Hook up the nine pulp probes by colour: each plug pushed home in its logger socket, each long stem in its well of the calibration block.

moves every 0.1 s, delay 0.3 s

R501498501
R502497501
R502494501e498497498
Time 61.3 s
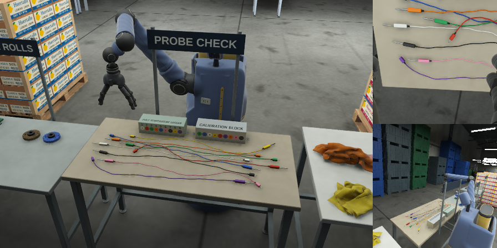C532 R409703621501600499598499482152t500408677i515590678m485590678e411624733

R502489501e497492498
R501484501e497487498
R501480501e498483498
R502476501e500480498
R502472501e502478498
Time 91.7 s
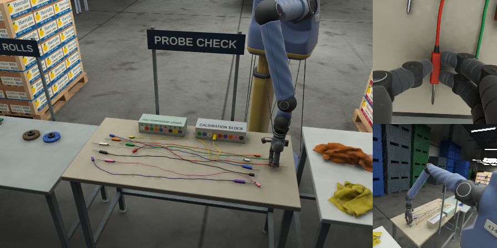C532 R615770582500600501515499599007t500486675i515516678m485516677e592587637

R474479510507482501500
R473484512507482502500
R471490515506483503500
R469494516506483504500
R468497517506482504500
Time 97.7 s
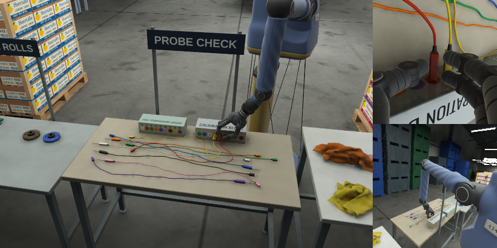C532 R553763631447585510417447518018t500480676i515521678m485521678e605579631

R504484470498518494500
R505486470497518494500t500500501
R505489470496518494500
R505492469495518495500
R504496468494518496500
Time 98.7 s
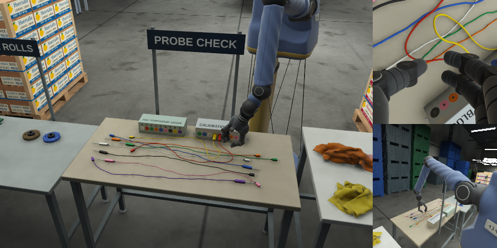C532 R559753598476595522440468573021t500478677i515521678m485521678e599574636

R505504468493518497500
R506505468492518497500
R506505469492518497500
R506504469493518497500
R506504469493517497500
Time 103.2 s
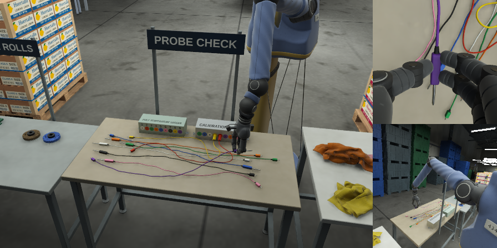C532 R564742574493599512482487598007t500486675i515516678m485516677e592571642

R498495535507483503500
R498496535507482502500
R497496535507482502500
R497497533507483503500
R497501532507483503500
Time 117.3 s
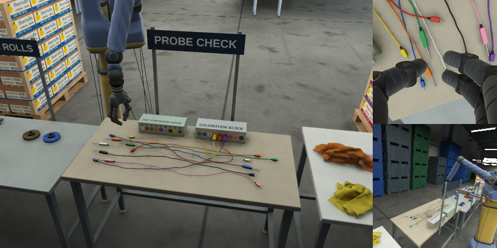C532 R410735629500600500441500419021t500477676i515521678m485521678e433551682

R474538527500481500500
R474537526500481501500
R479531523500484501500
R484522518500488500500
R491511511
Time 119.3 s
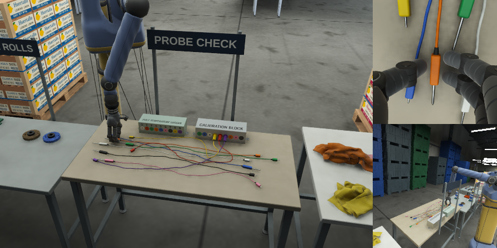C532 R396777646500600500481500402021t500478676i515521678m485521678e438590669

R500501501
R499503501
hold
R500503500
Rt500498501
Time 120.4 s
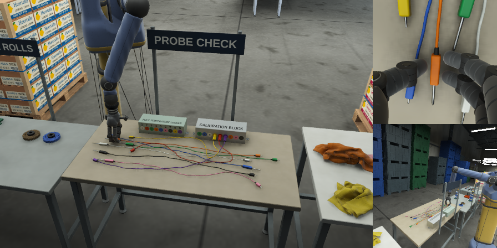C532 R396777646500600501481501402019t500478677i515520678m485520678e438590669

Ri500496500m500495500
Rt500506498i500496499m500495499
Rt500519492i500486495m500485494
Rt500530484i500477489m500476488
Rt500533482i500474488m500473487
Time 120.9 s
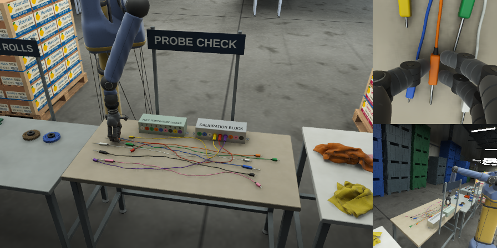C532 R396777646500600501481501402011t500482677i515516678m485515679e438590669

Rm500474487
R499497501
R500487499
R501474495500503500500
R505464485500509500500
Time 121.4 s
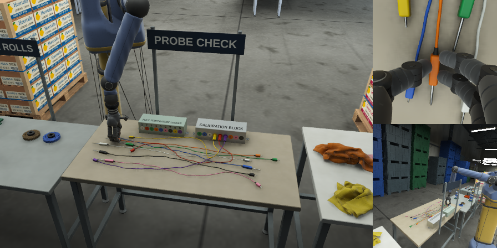C532 R396777646500600500481500402007t500485676i515515678m485514678e438590669

R508460475500515500500e493470506
R510459468500519500500
R511458466500520500500
R511458467500519500500
R510459468500519500500
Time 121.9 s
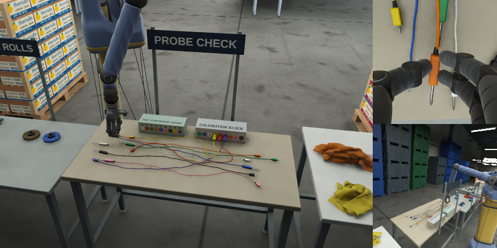C532 R398761638500600500465500406007t500485676i515515678m485514678e436573673

R509466473500516500500
R507474480500512500500e491490503
R503485490
R500494497500502500500
hold
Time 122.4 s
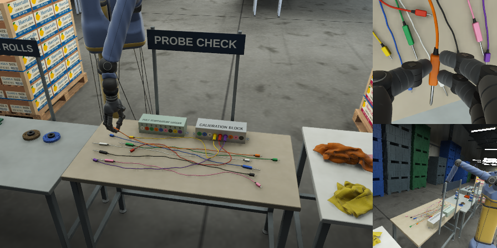C532 R404741621500600501436500423007t500485676i515515678m485514678e432559678

hold
hold
B502499500
R500498502 B508497500
B515494500
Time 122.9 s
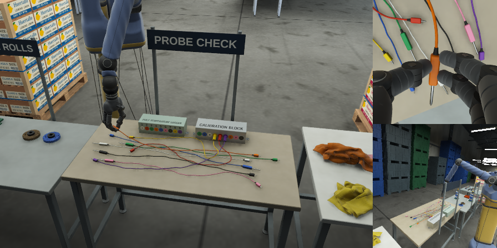C532 R404739619500600501433500425007t500485676i515515678m485514678e431559678

B521492499
B527489499
B534487500
B540485500
B545483499
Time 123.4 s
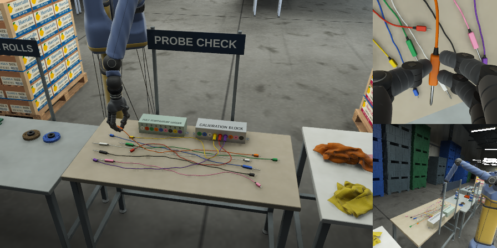C532 R413739618500600501433500425007t500485676i515515678m485514678e440559677

B550481499
B554479500
B558477500
B561476499
B564475499
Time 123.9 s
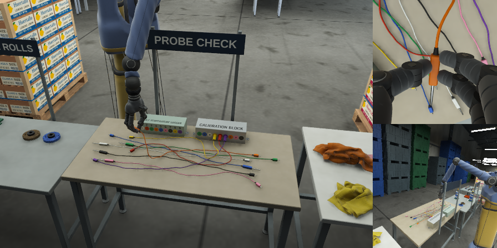C532 R440739615500600501433500425007t500485676i515515678m485514678e467559674

B565475500
B566474500
B568474499
B568474499
B566474499
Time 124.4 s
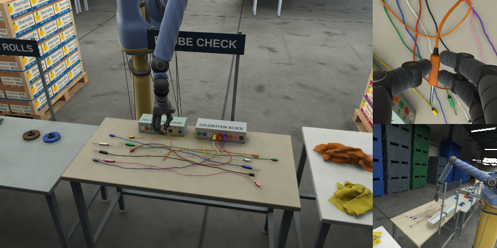C532 R476739611500600501433500426007t500485676i515515678m485514678e504559670

B564475500
B563476500
B560477499
B557478499
B553479500
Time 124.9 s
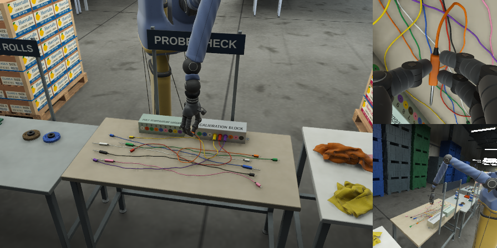C532 R514739606499600501433500426007t500485676i515515678m485514678e541559665

B548481500
B542484499
B537486499
B532487500
B526490500
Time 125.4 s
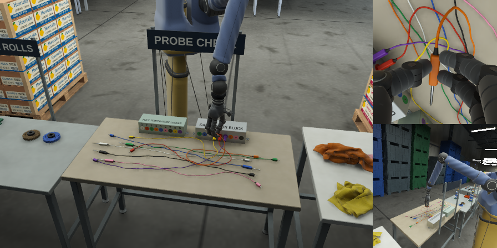C532 R543739603499600501433500426007t500485676i515515678m485514678e570558662

B519493500
B512495500
hold
hold
hold
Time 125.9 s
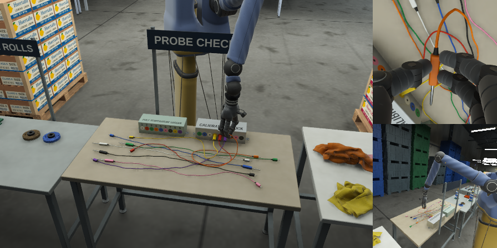C532 R557739601499600501433500426007t500485676i515515678m485514678e584558660

hold
hold
R503503504499504502500
R504508507497509505500
R503511509496513507500
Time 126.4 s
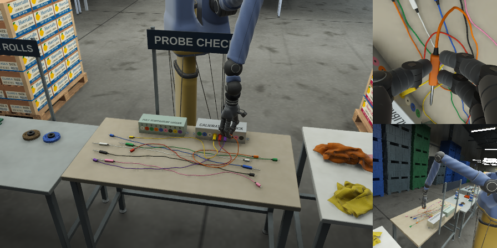C532 R556739601500600501433500426007t500485676i515515678m485514678e584559660

R504513510495514507500
R504514511495515508500
R504515511495516509500
R505515510495516509500
R505515510495516508500
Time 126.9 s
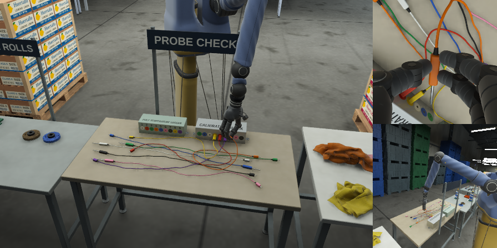C532 R558746605488599495418487444007t500485676i515515678m485514678e588560660

R504515510496516509500
R504515510497515509500
R504516509497515509500
R504516507497515509500
R504517507499516510500
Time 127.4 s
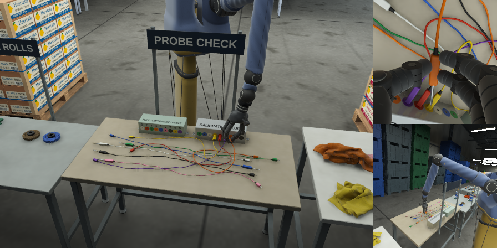C532 R560754610470595494409470472007t500485676i515515678m485514678e592568658

R503517507500516510500
R503517506499515510500
R502516506499515509500
R502513506500513508500
R502509505500509506500
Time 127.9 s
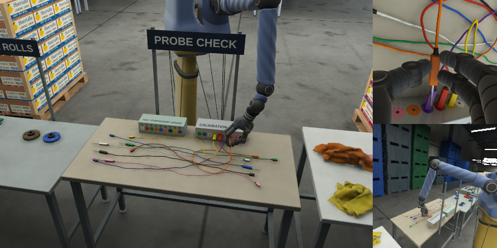C532 R562764614453588504412453499007t500485676i515515678m485514678e595583654

R500504503499505503500
hold
hold
R500498509
R502498516
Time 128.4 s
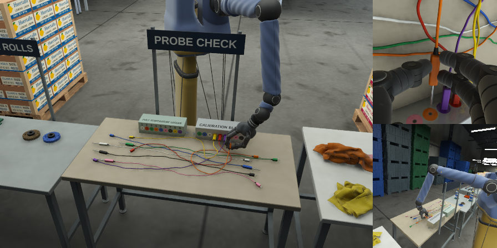C532 R562769616447584511417446513007t500485676i515515678m485514678e596592652

R502498515
R501498511
R500499509500500501500
R500499508
R500499505
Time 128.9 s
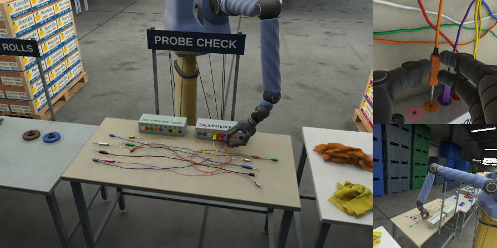C532 R563768621447584510417446513007t500485676i515515678m485514678e596590653

hold
hold
R500499508
R502499514e496505498
R503498517e495504498
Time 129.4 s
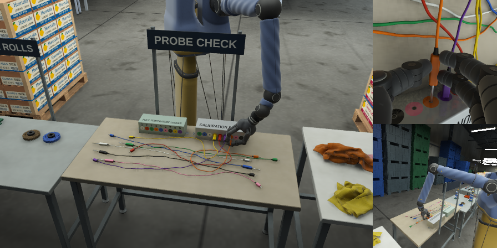C532 R564768623446584510417445513007t500485676i515515678m485514678e596590653

R502498517e499504499
R501498514
R501499512
R501499510
R501499509
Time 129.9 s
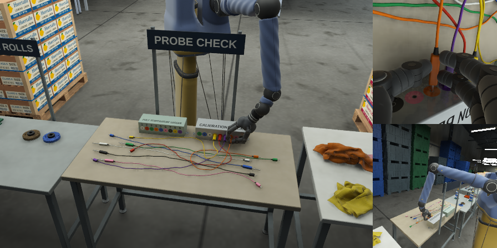C532 R565768630446584510417445513007t500485676i515515678m485514678e595588653

R501499509
R501499509
hold
hold
hold
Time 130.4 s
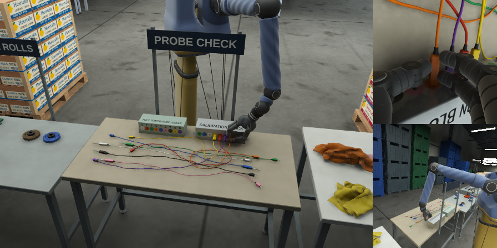C532 R565768632446584510417445513007t500485676i515515678m485514678e595588653

hold
R500499504t500517493i500487495m500486495
R499499501t500501500i500499500m500499500
Rt500498500i500501500m500501500
Rt500497500i500503500m500503500
Rt500497499i500503499m500504499
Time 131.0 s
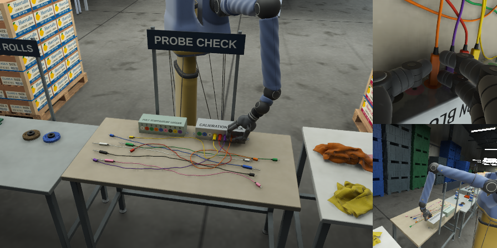C532 R565768632446584510417445513008t500484676i515515678m485514678e595588653

R500499500t500496499i500505499m500506499
Rt500496500i500504500m500505500
R500497500
R502490497
R505482493500499499500
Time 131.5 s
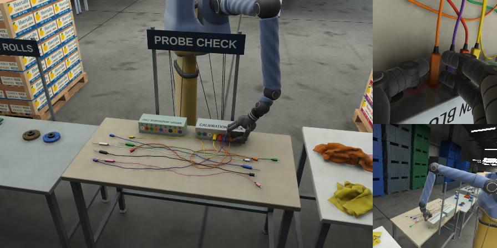C532 R565768632446584511417445513018t500479676i515519678m485519678e595588653

R505478492500497497500
R502480493500494496500
R499481492500490494500
R497481492500486492500
R496481491500485490500
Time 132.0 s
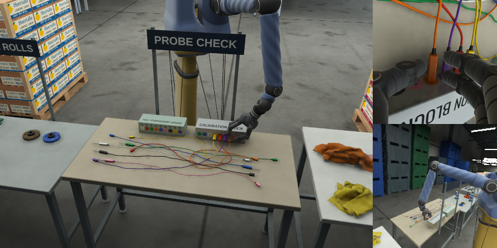C532 R568761629448585509416447510021t500477676i515521678m485521678e594580655

R495481491501485490500
R494482491501485490500
R493483490501485490500
R491484490502485490500
R490485490503485491500
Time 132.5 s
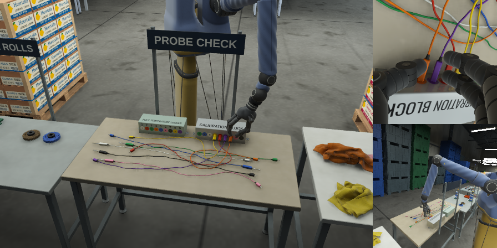C532 R567752624461592497409461486021t500477676i515521678m485521678e591564659

R489486489504485491500
R488486488504485491500e487495500
R487487488505486491500
R487487488505486491500
R487487488504485491500
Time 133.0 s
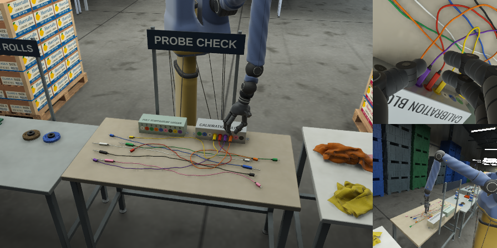C532 R562745617479598494412478459022t500477676i515521678m485521678e586555662

R488488488504485491500
R491490491504488493500
R492492494503491495500
R496495497501495497500
R499498500
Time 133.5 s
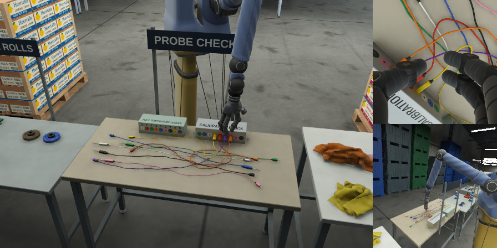C532 R556739610496600499424496435022t500477676i515521678m485521678e580553662

hold
hold
hold
hold
hold
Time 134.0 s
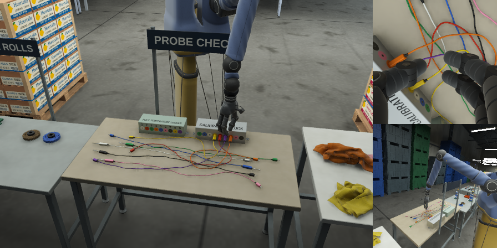C532 R555738609500600500428500430022t500477676i515521678m485521678e579554662

R501498501
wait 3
B499500500
B496501501
R500499501 B490503501
B484505502
B480506502
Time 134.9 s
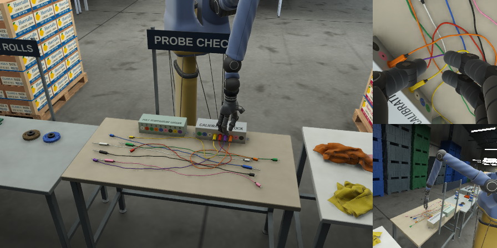C532 R555738609500600500428500430022t500477676i515521678m485521678e579553662

B475508502
B469510503
B465511504
B461512504
B456513504
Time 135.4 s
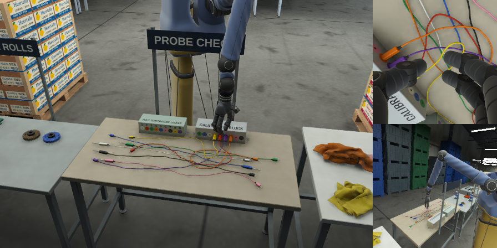C532 R546738610500600500429500430022t500477676i515521678m485521678e568553663

B452514504
R498499501 B449516505
B445517505
B442517506
B440518506
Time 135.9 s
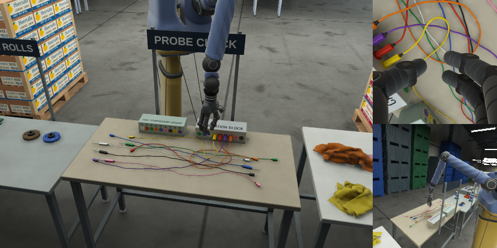C532 R525738611500600500430500428022t500477676i515521678m485521678e545553664

B438519506
B437519506
B436519506
B434520506
B434520506
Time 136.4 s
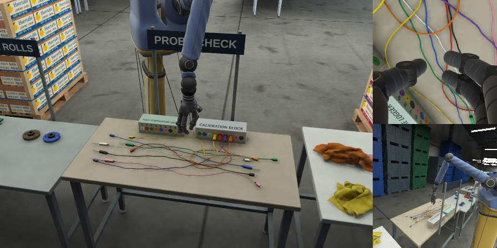C532 R496738612500600500432500427022t500477676i515521678m485521678e515553666

B434520506
B434520506
B435520507
B437519507
B439518506
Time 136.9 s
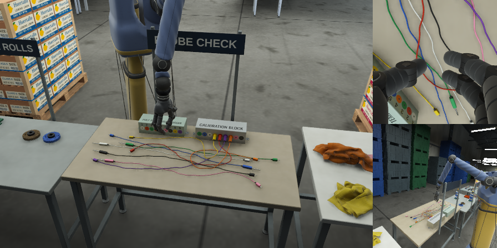C532 R464738612500600500434500425022t500477676i515521678m485521678e481553667

B441518505
B444517505
B447516505
B450515505
B453514505
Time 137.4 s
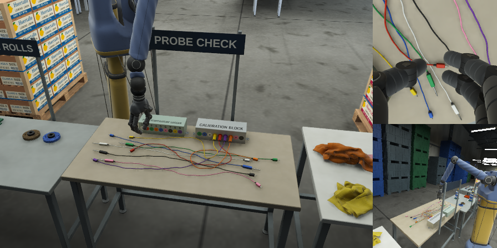C532 R434738612500600500435500424022t500477676i515521678m485521678e451554667

B457513504
B461512504
B466511503
B471509503
B476507502
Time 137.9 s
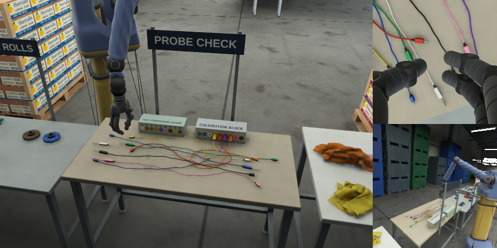C532 R411738611500600500437500423022t500477676i515521678m485521678e428554667

B481506502
B486504501
B492502501
B497501501
hold
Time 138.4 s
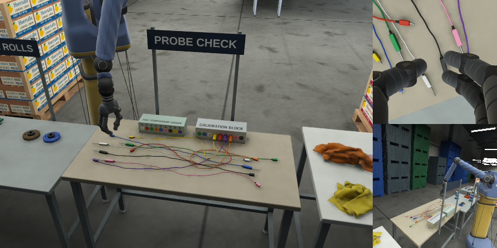C532 R399738611500600500437500422022t500477676i515521678m485521678e417554666

hold
hold
hold
R499504514500505500500
R499511527500511500500
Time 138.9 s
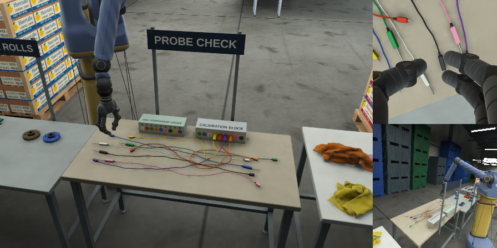C532 R399738611500600500437500422022t500477676i515521678m485521678e416554666

R499517538500515500500
R499519543500517500500
R499517539500516500500
R499512529500512500500
R500506516500506500500
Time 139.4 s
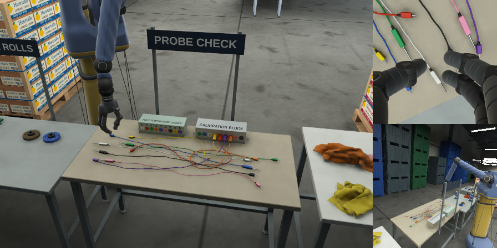C532 R398744623500600500425500434022t500477676i515521678m485521678e415554666

hold
R499499501500500500500
hold
B501500499
B508499489
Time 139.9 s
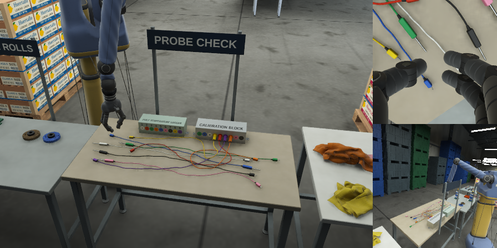C532 R398749633500600500416500446022t500477676i515521678m485521678e415556665

B522496472
B536493456
B543492447
B544492446
B539493452
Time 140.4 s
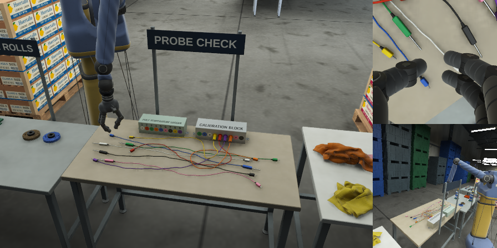C532 R392748632500600500413500450022t500477676i515521678m485521678e410556662

B527495466
B512497485
hold
hold
hold
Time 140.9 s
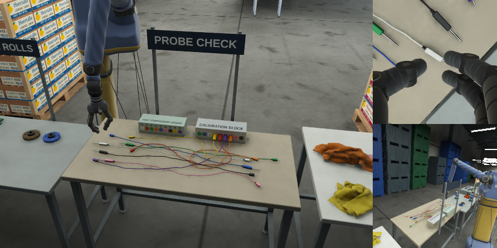C532 R379749630500600500406500465022t500477676i515521678m485521678e401556657

hold
hold
R502499501
hold
hold
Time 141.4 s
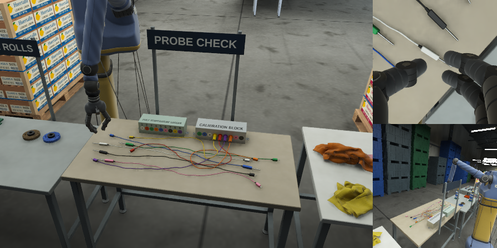C532 R378748630500600500406500465022t500477676i515521678m485521678e401556657

hold
R499501502500495500500t500499500i500501500
R500503503500490500500
R500506504500487500500
R500507505500484500500
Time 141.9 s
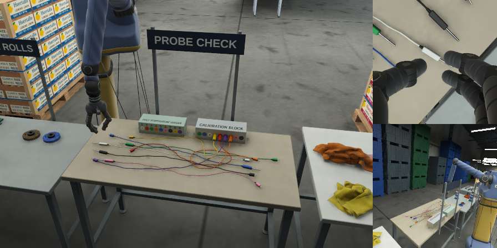C532 R378749629500600500407500464022t500477676i515521678m485521678e402556657

R499508505500483500500
R498507505500483500500
R499508505500482500500
R499508505500482500500
R498507504500483500500
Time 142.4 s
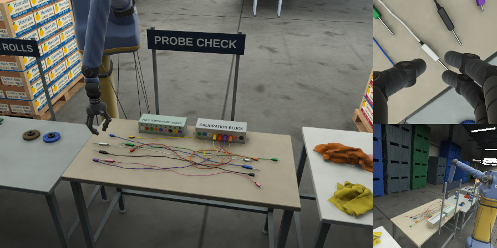C532 R378753631500600500420500440023t500476676i515522678m485521678e405561655

R499507504500483500500
R499508505500483500500e503514495
R498507505499483500500
R498507505500483500500
R498507505500483500500
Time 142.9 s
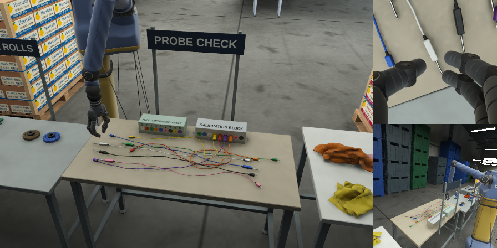C532 R377758633500600500444500417023t500476676i515522678m485521678e409567653

R499506504500486500500
R500504503500490500500
R500501502500495500500
hold
hold
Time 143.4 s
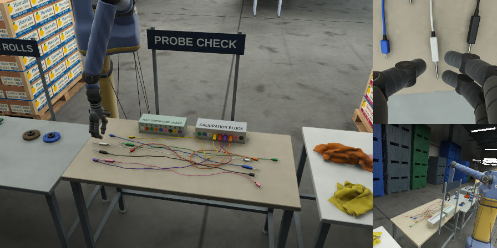C532 R377762635500600500471500404023t500476676i515522678m485521678e411571651

hold
R504511500500497500500i500499500m500499500
R508523498500494500500t500501500m500500499
R507526499500494500500m500500499
R504521499t500504500i500496500m500496500
R502517500499499500500t500504500i500495500
